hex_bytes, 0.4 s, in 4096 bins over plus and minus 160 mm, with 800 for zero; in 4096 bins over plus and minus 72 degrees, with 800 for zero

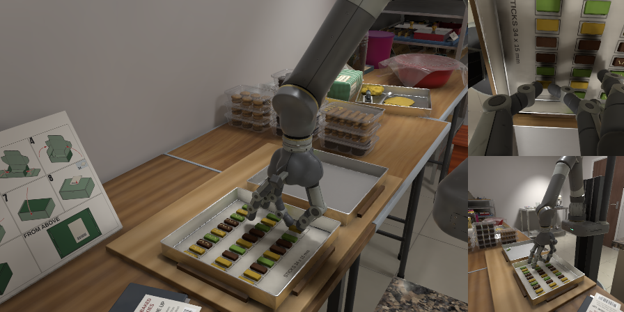R 130 553 837, 2 100 -1, -81 2 58, 8, tips 0 -18 175, 30 95 176, 0 13 177, -30 96 176. Camera 608, 0 43 90, 100 1 0

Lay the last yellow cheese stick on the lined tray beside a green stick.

7FC8098807FA8017F9FFF800800800800800800800800800800800800
